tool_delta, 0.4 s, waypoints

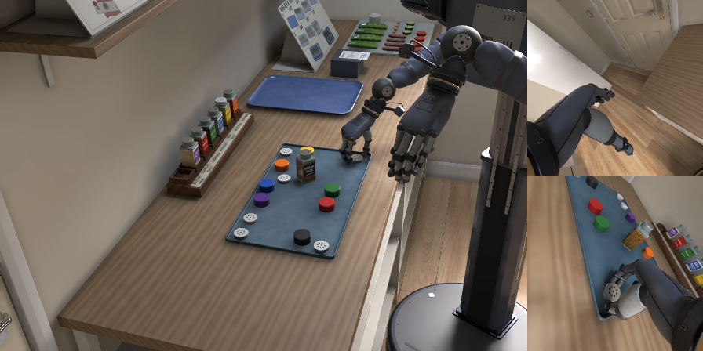R 228 1004 1629, 0 100 0, -88 0 -47, 36, tips 16 22 124, 24 74 125, 6 73 124, -10 40 65, -21 39 59. L 242 617 980, 0 100 0, 72 0 70, 96, tips 15 12 123, 21 -106 124, 4 -106 125, -13 -107 122, -28 -104 102. Base. Camera 1882, -4 54 84, 100 7 0

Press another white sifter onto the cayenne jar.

R500500500500500500480t504539485i498481495m500482494r500500498l501500498 L501500500 B500500500
